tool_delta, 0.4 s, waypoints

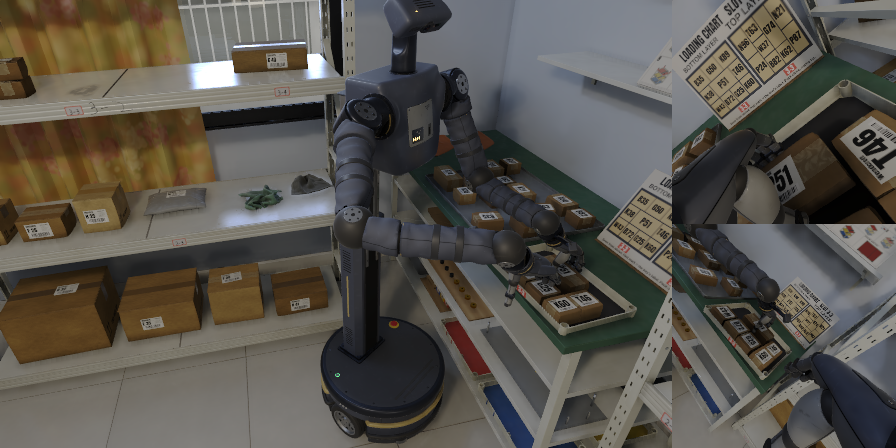R 419 694 815, 11 99 8, 82 -14 55, 96, tips 15 -12 123, 21 106 124, 4 106 125, -13 107 122, -28 104 102. L 682 882 1108, 0 100 0, -97 0 -25, 69, tips 15 -1 125, 21 -85 126, 4 -85 125, -13 -84 122, -27 -84 109. Base. Camera 940, -2 52 85, 100 4 0

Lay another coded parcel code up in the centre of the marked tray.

R500500500t500500500i500500500r500500500l500500500 L500500514501501501485t500497500i500502500m500501500r500501500l500501500
